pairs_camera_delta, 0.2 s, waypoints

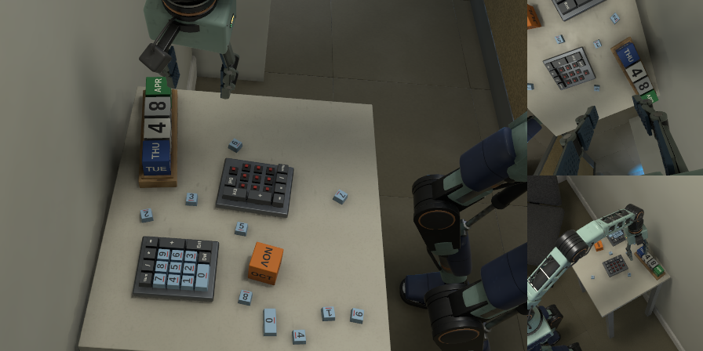R -90 -135 861, -4 36 93, -98 -20 4, 64. Camera 800, 6 -58 -81

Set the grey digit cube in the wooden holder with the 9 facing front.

position x=+19 y=+2 z=-15 rotation rx=-4.5 ry=+2.4 rz=+3.2
